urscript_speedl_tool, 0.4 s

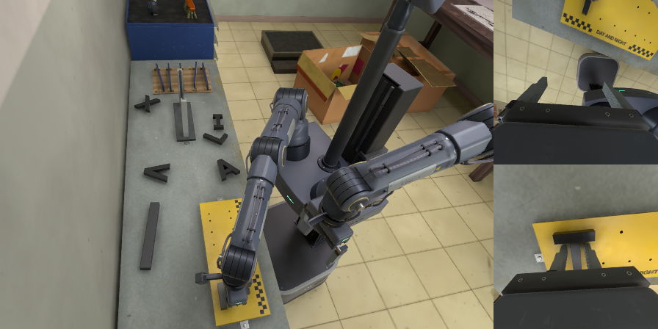R 52 891 280, -1 100 1, -21 -1 98, 33. L 252 679 351, 0 100 0, -46 0 89, 110. Base. Camera 919, 8 75 65, 99 -11 0

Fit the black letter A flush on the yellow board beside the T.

speedl(in_tool([-0.001, 0.010, -0.045, 0.03, -0.02, 0.00]), a=5) # right
rq_move(179) # right
speedl(in_tool([0.000, 0.001, 0.000, 0.00, 0.00, 0.00]), a=5) # left
rq_move(0) # left
set_base([0.000, 0.000, 0.000])
